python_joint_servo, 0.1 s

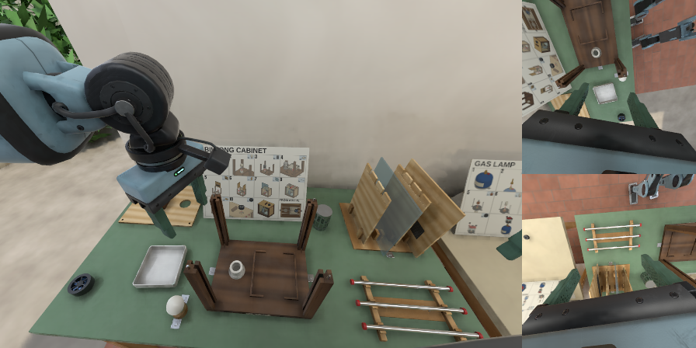R joints 123 101 -79 128 -75 111 -149, 265 -467 378, 0 1 -100, 1 100 1, 110. L joints 132 32 -94 115 -69 89 -41, 383 104 384, 0 0 -100, -84 55 0, 70. Torso joints 470. Base. Head -6 40. Camera 155 -8 659, 76 -7 -64, -10 -100 0
right.servo_j([2.144, 1.759, -1.379, 2.240, -1.313, 1.945, -2.604])
right.gripper.move(0.110)
left.servo_j([2.295, 0.567, -1.644, 2.015, -1.201, 1.556, -0.718])
left.gripper.move(0.070)
torso.move(0.470)
base.move(0.000, 0.000, 0.000)
head.move(-0.098, 0.701)

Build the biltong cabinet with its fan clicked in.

right.servo_j([2.140, 1.759, -1.384, 2.240, -1.317, 1.941, -2.605])
left.servo_j([2.251, 0.633, -1.676, 2.093, -1.261, 1.523, -0.556])
torso.move(0.471)
head.move(-0.099, 0.703)
